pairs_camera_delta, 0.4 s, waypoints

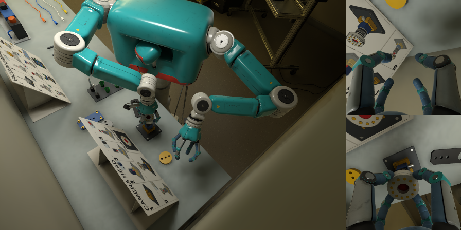R -112 10 955, -8 55 83, 47 -71 52, 48, tips 0 -30 122, 30 0 122, 0 31 122, -31 0 122. L 39 152 810, -29 91 30, 55 -10 83, 59, tips 0 37 123, 36 0 122, 0 -36 123, -36 0 123. Base. Camera 920, 8 -55 -83

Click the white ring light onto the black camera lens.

R: position x=+0 y=+1 z=+2 grip=-15 thumb thumb_x=+0 thumb_y=+18 thumb_z=-7 index index_x=-25 index_y=+1 index_z=-10 middle middle_x=+0 middle_y=-25 middle_z=-10 ring ring_x=+26 ring_y=+1 ring_z=-11 | L: position x=+0 y=+0 z=+0 rotation rx=+0.0 ry=+0.0 rz=+0.0 grip=+1 thumb thumb_x=+0 thumb_y=+0 thumb_z=+0 index index_x=+0 index_y=+0 index_z=+0 middle middle_x=+0 middle_y=+0 middle_z=+0 ring ring_x=+0 ring_y=+0 ring_z=+0 | base forward=+0 left=+0 turn_left=+0.0
